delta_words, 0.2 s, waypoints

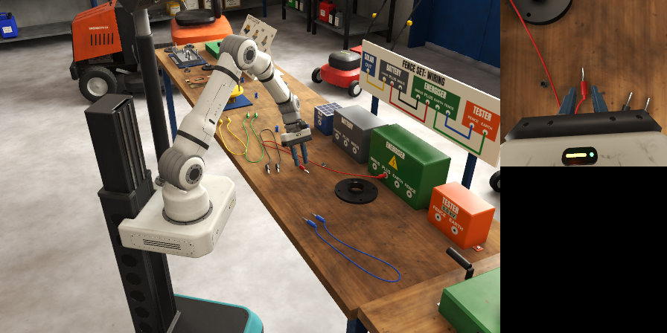R 156 921 1512, 19 91 -38, -89 -1 -46, 28. Base. Camera 1801, -2 53 85, 100 5 0

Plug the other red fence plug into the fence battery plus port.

R right 2 down 11 near 4 tipright 1 B500500500
